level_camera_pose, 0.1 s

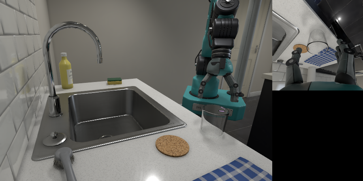R 275 190 524, -11 94 -32, 95 0 -31, 90, tips 0 -50 126, 19 54 125, 0 54 125, -19 54 125. Camera 1226, 0 32 95, 100 -2 0
R569547381489594468595500469090t500500500i500500500m500500500r500500500

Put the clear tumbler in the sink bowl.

R569547381489594468595500469105t500490496i500505498m500505498r500505498
